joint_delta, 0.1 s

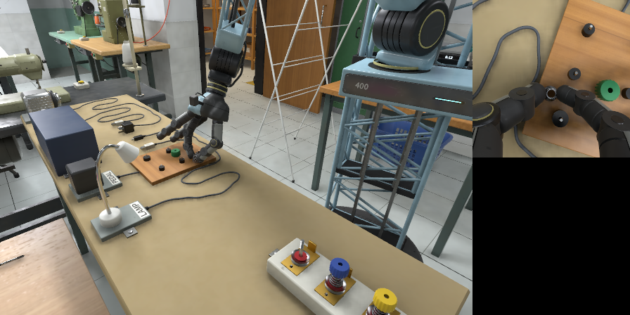R joints 27 44 -28 127 106 41 -62, 514 -383 38, 50 0 -86, 9 -99 5, 11, tips 0 -18 176, 30 123 158, 0 16 178, -30 123 158. Torso joints 523. Camera 1019 171 438, -68 -55 -49, -63 78 0

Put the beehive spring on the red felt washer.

R499498500501500498501489t500507497i500494506m500489495r500494506
